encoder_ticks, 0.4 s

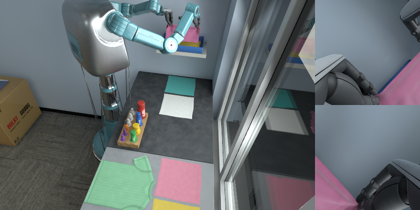R joints 55 26 -21 83 46 -73 -21, 633 -238 552, 35 -3 -94, 76 59 27, 0, tips 12 39 125, 21 45 124, 3 48 125. L joints 70 -11 -67 84 7 -107 91, 510 -100 551, 34 -13 -93, -88 -39 -26, 0, tips 15 -36 125, 21 -49 125, 4 -47 124. Torso joints 557. Base. Camera -527 -1274 1193, 46 57 -68, 79 -61 2
2677,2347,1811,2988,2572,1218,1808,0,12,39,125,21,45,124,3,48,125,2842,1921,1288,2999,2129,833,3082,0,15,-36,125,21,-49,125,4,-47,124,557,0,0,2048

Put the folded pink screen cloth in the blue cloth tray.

2656,2353,1814,2996,2574,1231,1803,0,18,68,111,19,30,116,5,39,120,2857,1930,1244,2997,2164,845,3127,0,16,-50,120,20,-38,121,5,-44,123,557,0,0,2048
